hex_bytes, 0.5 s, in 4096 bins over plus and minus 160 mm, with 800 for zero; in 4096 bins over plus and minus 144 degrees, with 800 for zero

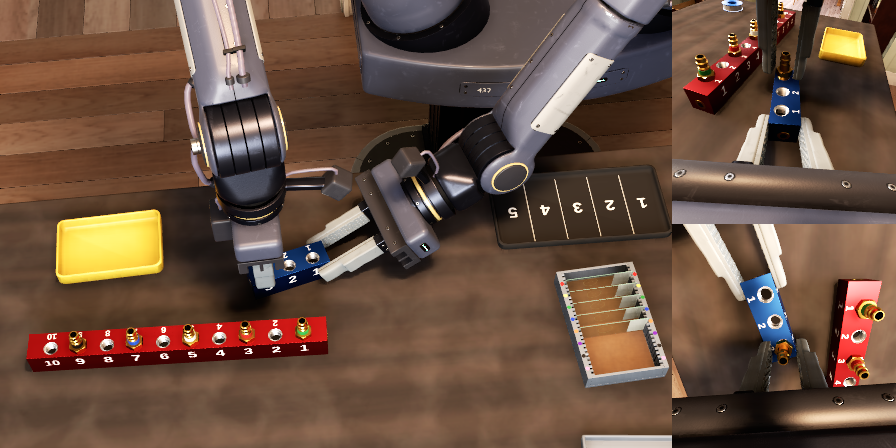R -113 1026 666, 0 100 1, 13 1 -99, 25. L -47 1056 694, -86 41 -31, -35 0 94, 30. Camera 1074, -3 82 57, 100 3 0

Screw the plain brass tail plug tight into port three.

8018027FD7FB8015F5FFF800800800800800800FF6
